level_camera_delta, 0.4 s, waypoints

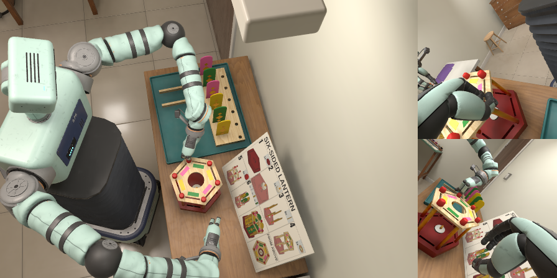R 30 1239 205, 5 95 32, 29 -32 90, 25, tips 13 21 104, 18 58 105, 3 59 105. L -56 1289 481, 0 100 0, 26 0 97, 0, tips 29 -55 85, 17 -35 53, 4 -34 53. Base. Camera 1439, 1 92 39, 100 -2 0

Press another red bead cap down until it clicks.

R499500500500500500501t500500500i500500500m500500500 L499515501501500500500t500499500i500500501m500500500 B500500500
